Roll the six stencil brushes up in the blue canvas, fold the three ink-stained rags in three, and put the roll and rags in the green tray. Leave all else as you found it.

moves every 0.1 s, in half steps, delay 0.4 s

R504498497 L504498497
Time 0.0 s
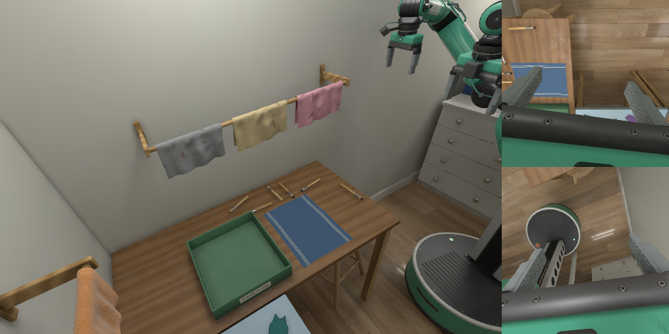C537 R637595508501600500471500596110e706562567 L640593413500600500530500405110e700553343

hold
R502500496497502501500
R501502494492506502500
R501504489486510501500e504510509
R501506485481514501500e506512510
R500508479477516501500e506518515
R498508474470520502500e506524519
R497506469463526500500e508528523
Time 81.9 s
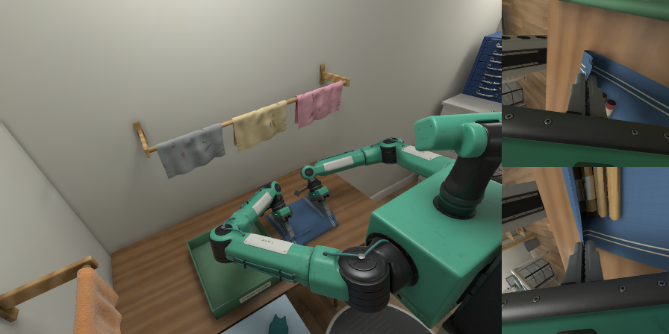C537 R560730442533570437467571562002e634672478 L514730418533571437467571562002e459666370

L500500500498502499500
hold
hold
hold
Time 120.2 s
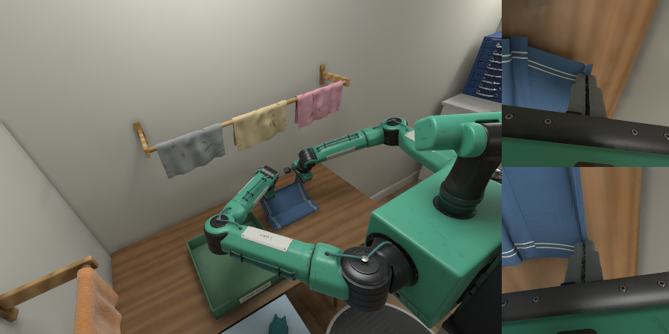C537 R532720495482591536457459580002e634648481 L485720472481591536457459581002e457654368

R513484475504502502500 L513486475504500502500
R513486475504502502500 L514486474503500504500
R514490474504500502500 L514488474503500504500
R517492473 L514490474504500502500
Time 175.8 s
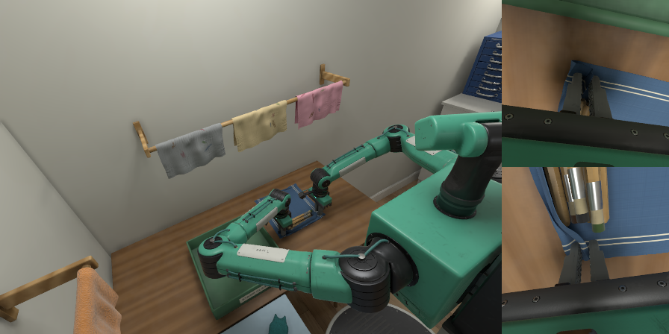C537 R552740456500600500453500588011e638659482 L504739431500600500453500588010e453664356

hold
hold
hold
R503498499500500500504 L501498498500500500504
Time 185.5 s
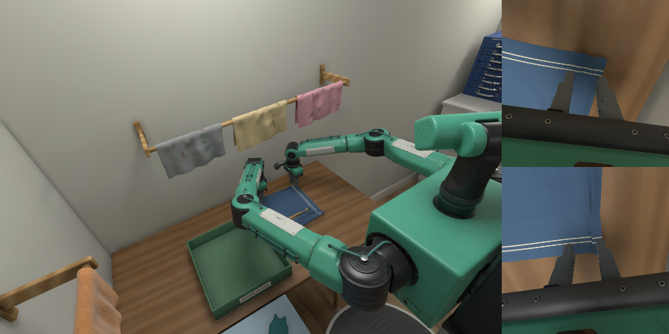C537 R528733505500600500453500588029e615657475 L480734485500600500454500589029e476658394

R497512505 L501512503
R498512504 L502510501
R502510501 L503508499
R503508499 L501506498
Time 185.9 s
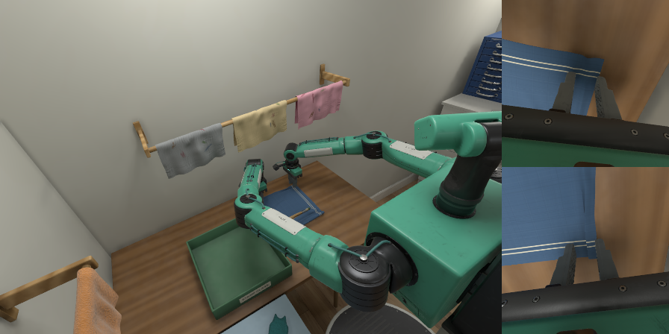C537 R527737507501600500453501588026e611659473 L480738487500600499454501589026e479660396

R503506499 L502504496
R501506498 L502504496
R501504498 L501500498500500500497
R504502497 L501498498
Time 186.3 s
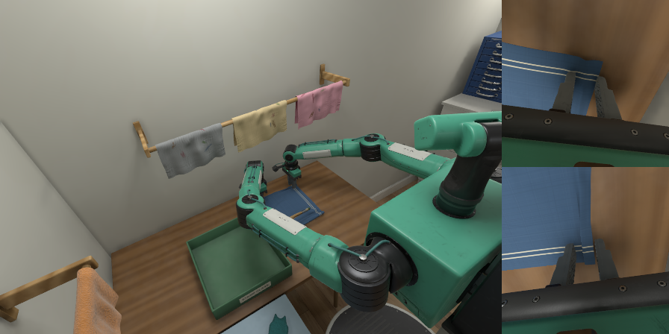C537 R527739508501600500453501588026e610661472 L480740487500600500454500589026e480662397

hold
R503498499
hold
hold
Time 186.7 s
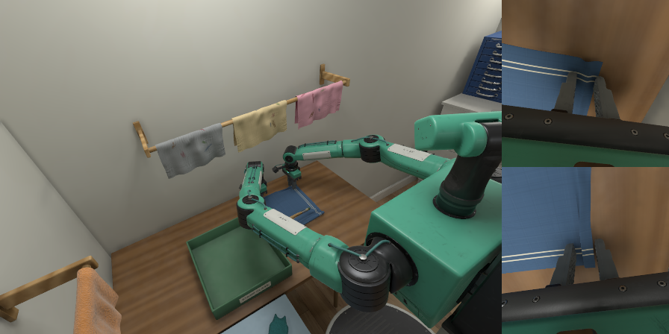C537 R527741508501600500453501588026e609662471 L480740487500600500454501589023e480662397

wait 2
L501500498
R502502496 L501502498
R501504498
R503504499
R503502499500500500493 L502504496500500500495
hold
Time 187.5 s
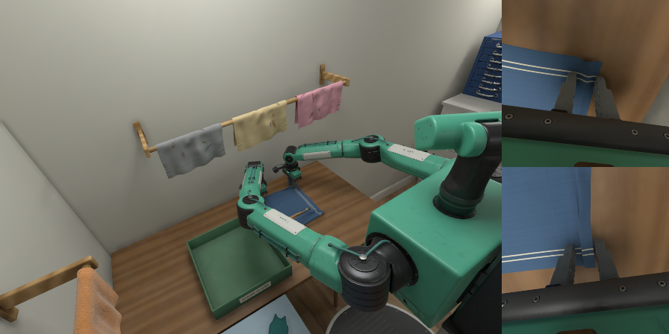C537 R527741508501600500453501588026e610662471 L480740487500600500454501589024e480662397

L501504498
R501504498502500501497
hold
R501504498500500500500
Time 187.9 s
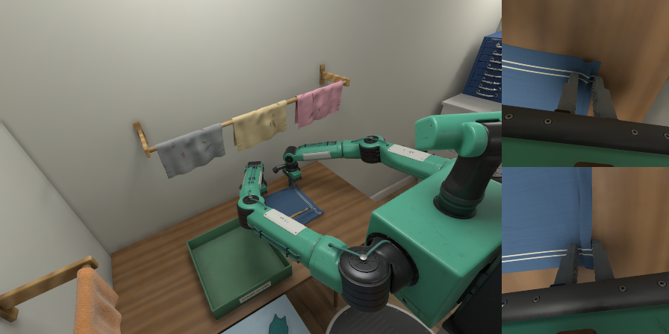C537 R527741508501600500453501588019e609663471 L480741487500600500454501589018e480662397

R501504498500500500496 L501504498500500500494
hold
hold
hold
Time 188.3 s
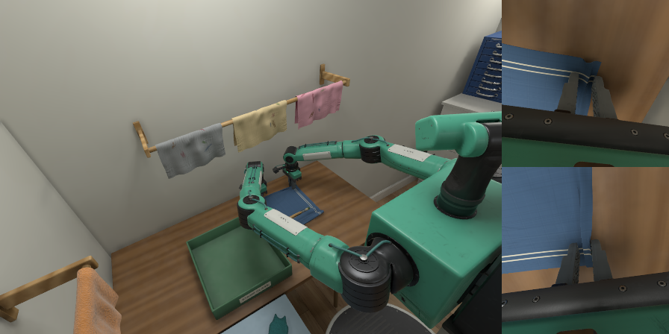C537 R527741508500600500453500588016e609663471 L480741487500600499454501589019e480663397

hold
hold
hold
hold
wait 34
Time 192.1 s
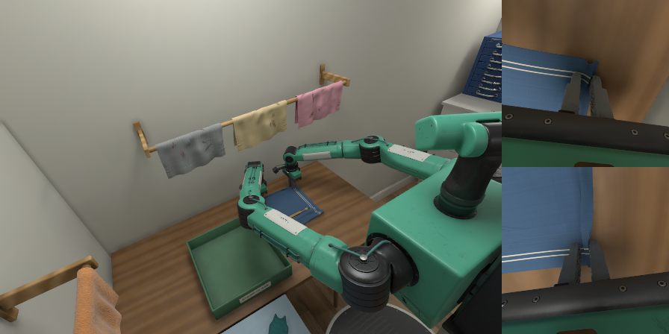C537 R527741508500600500453500588013e609663471 L480741487501600499453501589013e480663397

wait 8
R501504498500500500496 L501506498502500501495
hold
R501504498500500500497 L501504498
hold
L501504498500500500497
hold
R504504497500500500497
hold
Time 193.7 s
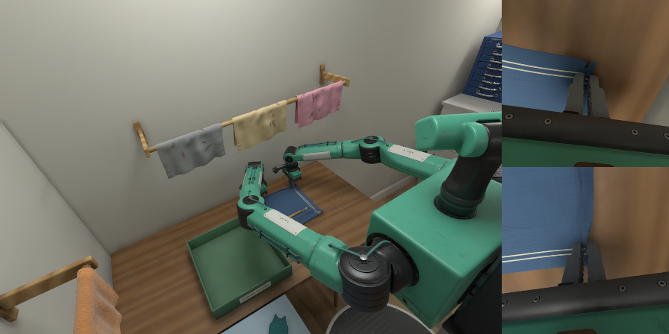C537 R527741508501600500453501588006e609663471 L480740487500600500453500589006e480663397

R503504499502500501504 L501506498499500502497
hold
R503504499500500500500 L501504498500500500500
L501504498500500500504
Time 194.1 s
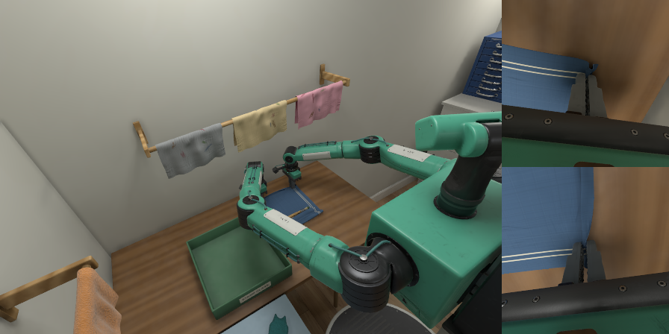C537 R527741508501600500453501588006e609663471 L480741487500600500453500589002e480663397

hold
hold
hold
hold
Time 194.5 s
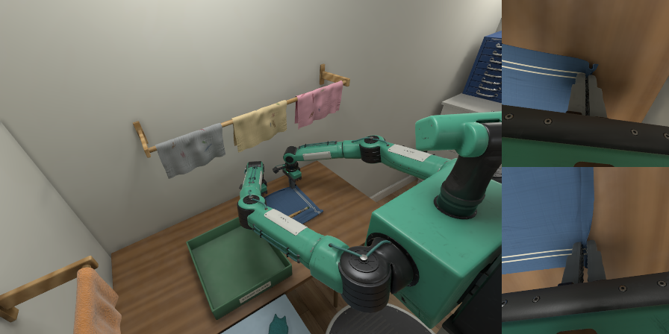C537 R527741508500600500453500588006e609663471 L480740487500600500453500589002e480663397

R504500497 L502498496502500501500
R505494496502500501500 L502492496504500502500
R505484496505500503500 L503482495507500504500
R506472494509500505500 L506470494510500503500
R505466491511500506500 L505464491513500505500
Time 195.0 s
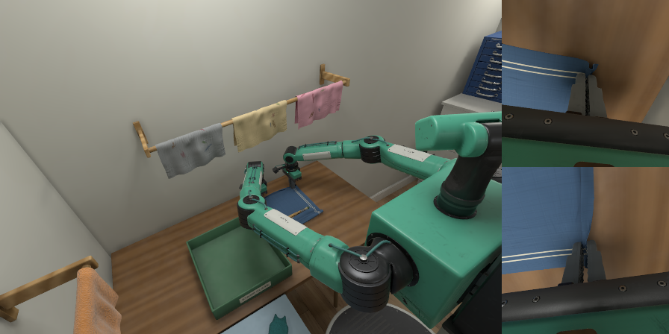C537 R527741508500600500453500588006e609663471 L480740487500600500453500589002e480663397

R505468491511500506500 L505462491514500508500
R505468491512500507500 L505464491514500508500
R506468494514500508500 L504466493514500508500
R506468494514500508500 L504464493514500508500
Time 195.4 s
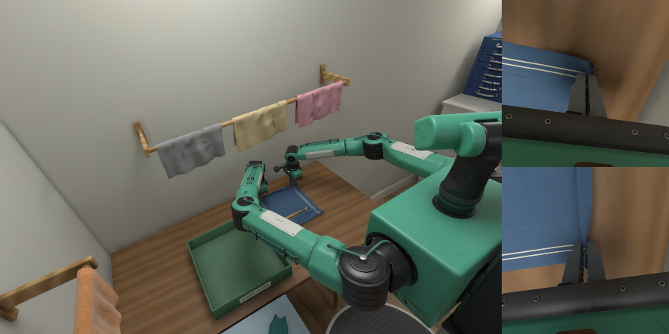C537 R527738507498600505453495588006e614660474 L480736487497600505453494588002e476660393

R505468491514500508500 L507464492513500505500e483480481
R506470489512500507500e519476508 L507466488513500505500e485476482
R507470488512500507500 L508466486512500507500e484484480
R508468489511500506500 L508466486511500506500e488488484
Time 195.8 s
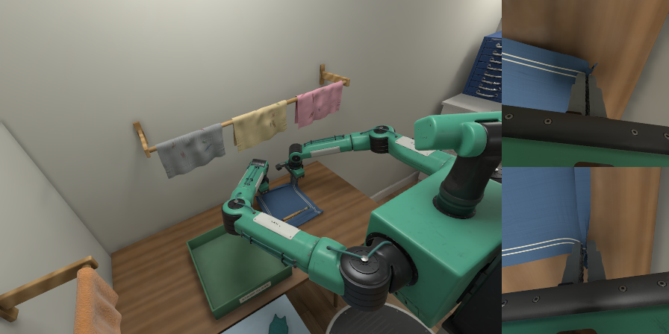C537 R528731506492599515454483587006e620655477 L481729485491598517454481587002e469656387

R509474487511500506500 L509470484511500506500
R508472486511500506500 L510470485511500506500
R510476482509500505500 L510472482509500505500
R509470484509500505500 L509468484509500505500
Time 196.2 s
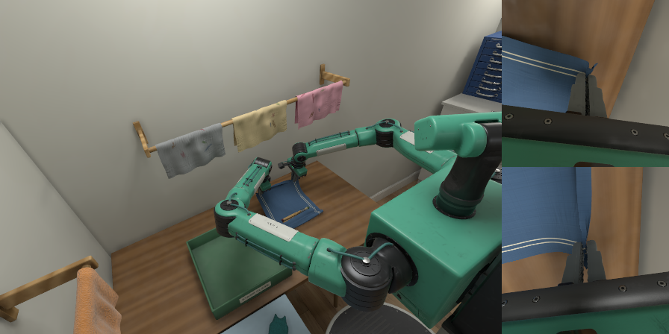C537 R529724504487596525455471585006e627648480 L482721482486595527456470584002e463650380

R510472485509500505500 L510470482509500505500
R511474483509500505500 L511470481509500505500
R510476482507500504500 L511472479507500504500
R511476481505500503500 L512474477504500502500
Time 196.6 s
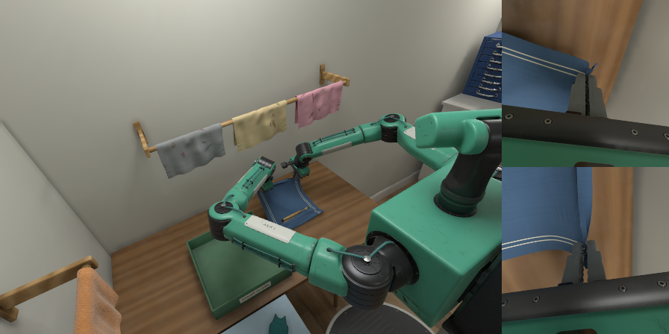C537 R531718501483593533456463582006e631644481 L484714479483592534457462582002e460647375

R511478479504500502500 L512476477504500502500e496484491
R514478478 L513476475
R514478478502500501500e507482499 L516476475502500501500
R512476477504500502500e509484500 L513476475504500502500
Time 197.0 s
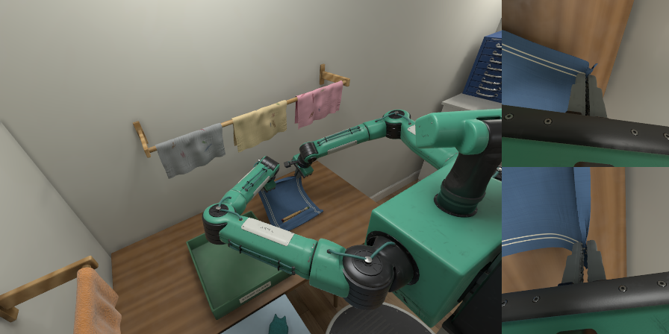C537 R533712497480590538458457580006e634640481 L486708475480590539458457580002e458644371

R513480475504500502500e504492500 L513478475
R512482477 L514478474502500501500
R515484476502500501500 L514480474
R516484475 L515482472
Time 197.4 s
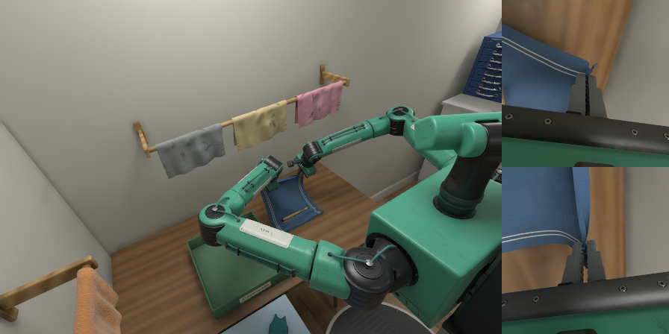C537 R535708493479589540458455579006e637638482 L489704470479589540458455579002e456641368

R514486474 L518484471
R514486474 L516486470
R515486472 L516486470
R515488472 L516488470
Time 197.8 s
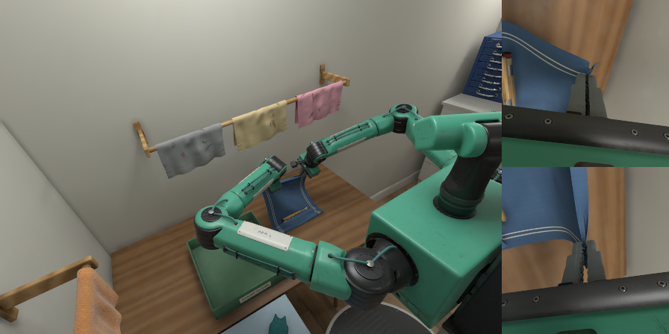C537 R537705488478588541459453578006e639635482 L491700465479588542459453578002e455639364

R517492473 L516488470
R517494473 L516490470
R515494472e501490498 L517494468e498492492
R515494472 L519494469
